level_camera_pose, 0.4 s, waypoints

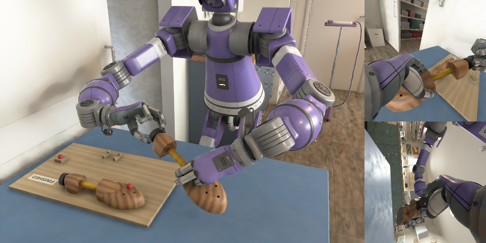R -80 365 733, 62 35 -70, 75 -52 40, 31, tips 14 22 124, 24 67 125, 6 70 125, -10 42 56. L 19 418 620, -42 69 59, 80 -3 60, 55, tips 16 -11 124, 24 -80 125, 6 -82 126, -10 -43 55. Base. Camera 559, 0 41 91, 100 1 0
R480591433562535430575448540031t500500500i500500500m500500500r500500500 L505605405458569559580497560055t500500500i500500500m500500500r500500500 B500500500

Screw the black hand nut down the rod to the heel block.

R480591433561535429535407484017t502518495i499490498m500491497r500499501 L505604405458569559580498559041t505443478i497532492m500527492
